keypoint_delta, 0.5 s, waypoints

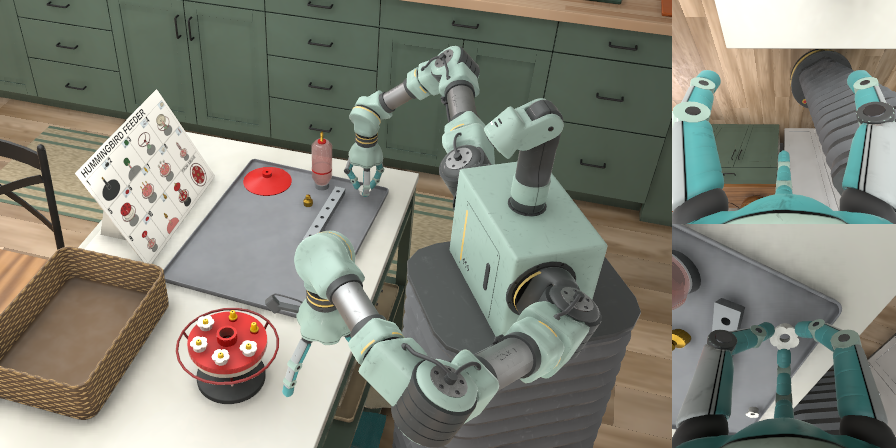R 94 1317 1803, 0 100 0, 89 0 -45, 29, tips 0 -21 146, 20 11 146, -21 12 146. L -7 1038 912, 0 100 0, -23 0 97, 142, tips 0 82 147, 71 -41 147, -71 -41 147. Base. Camera 1362, 1 63 78, 100 -1 0

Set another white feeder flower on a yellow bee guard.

R422447310510500477492500520t500506498i493496497m508496497 L500500499499500501499501501 B500500500
